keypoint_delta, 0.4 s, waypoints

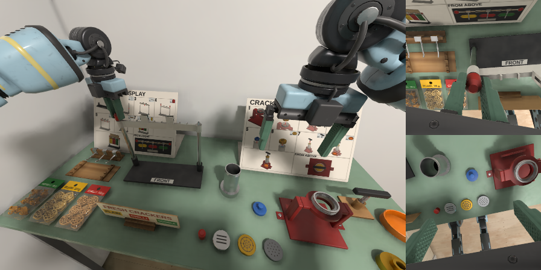R 187 197 231, 0 100 0, 99 0 -17, 110. L -292 236 442, -1 100 -1, 91 1 -41, 21. Base. Camera 492, 0 59 81, 100 0 0

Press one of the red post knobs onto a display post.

R500500500 L499510500481501509519501492 B500500500
